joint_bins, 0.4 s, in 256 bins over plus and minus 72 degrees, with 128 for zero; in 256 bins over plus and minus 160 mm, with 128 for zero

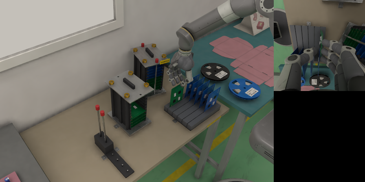R joints -1 33 5 101 -18 53 -6, 611 49 958, 0 0 -100, 100 0 0, 11, tips 0 -18 176, 30 16 177, 0 16 178, -30 16 178. Torso joints 794. Base. Camera -54 920 1826, 57 -49 -66, -64 -77 1

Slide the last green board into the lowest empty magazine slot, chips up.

128 133 128 125 128 126 129 17 128 128 128 128 128 128 128 128 128 128 128 128 128 128 128 128
